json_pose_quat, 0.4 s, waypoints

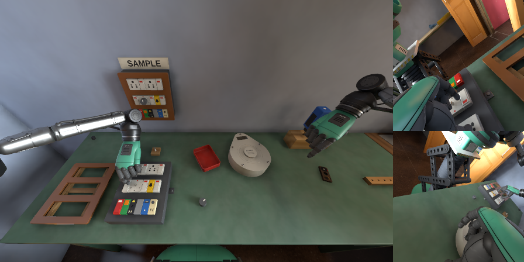R 415 -421 173, -2 -2 -100, -51 86 -1, 43, tips 15 7 125, 15 87 125, 7 44 74, -10 40 66, -22 39 59. L 377 250 71, -13 1 -99, 99 0 -13, 33, tips 16 -13 124, 15 -78 126, 6 -43 74, -10 -40 66, -22 -39 60. Base. Head 0 38. Camera 132 -1 538, 72 0 -69, 0 -100 0
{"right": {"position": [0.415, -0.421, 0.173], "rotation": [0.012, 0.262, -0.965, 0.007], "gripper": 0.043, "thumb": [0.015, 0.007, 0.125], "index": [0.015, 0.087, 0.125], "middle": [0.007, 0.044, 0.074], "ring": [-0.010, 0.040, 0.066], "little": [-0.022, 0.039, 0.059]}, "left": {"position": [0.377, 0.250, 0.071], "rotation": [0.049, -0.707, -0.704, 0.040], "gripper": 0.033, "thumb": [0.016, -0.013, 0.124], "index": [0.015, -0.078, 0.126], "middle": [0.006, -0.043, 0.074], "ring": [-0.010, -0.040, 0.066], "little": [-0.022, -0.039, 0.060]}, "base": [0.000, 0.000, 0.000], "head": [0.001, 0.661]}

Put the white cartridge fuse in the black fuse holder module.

{"right": {"rotation": [0.013, 0.259, -0.966, 0.005], "gripper": 0.044, "middle": [0.007, 0.044, 0.073], "ring": [-0.010, 0.041, 0.065], "little": [-0.021, 0.039, 0.059]}, "left": {"position": [0.397, 0.250, 0.101], "rotation": [0.046, -0.636, -0.769, 0.047], "gripper": 0.014, "thumb": [0.015, -0.025, 0.124], "index": [0.015, -0.065, 0.126], "middle": [0.007, -0.043, 0.074], "ring": [-0.010, -0.040, 0.065], "little": [-0.022, -0.040, 0.058]}}
